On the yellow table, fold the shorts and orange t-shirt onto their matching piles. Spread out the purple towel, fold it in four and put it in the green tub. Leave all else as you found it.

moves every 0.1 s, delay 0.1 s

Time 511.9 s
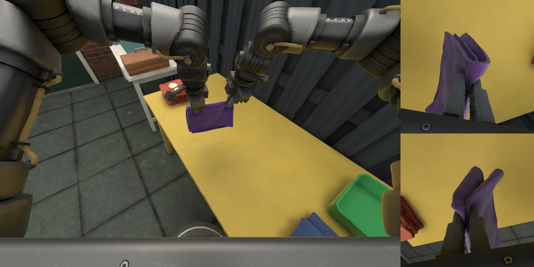C550 R529590368484595528524531408008e593517321 L494590359500595532476469592008e438506320

hold
hold
hold
hold
hold
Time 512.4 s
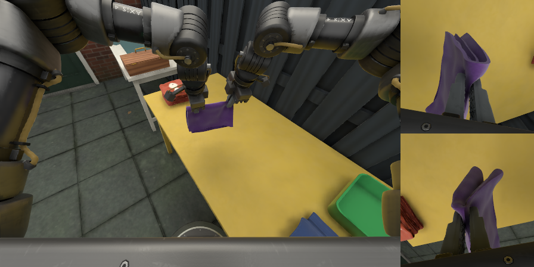C550 R529590368484595528524531408008e593517321 L494590359500595532476469592008e438506320

hold
hold
hold
hold
hold
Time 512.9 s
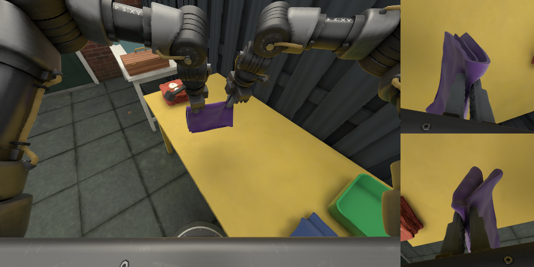C550 R529590368484595528524531408008e593517321 L494590359500595532476469592008e438506320

hold
hold
hold
hold
hold
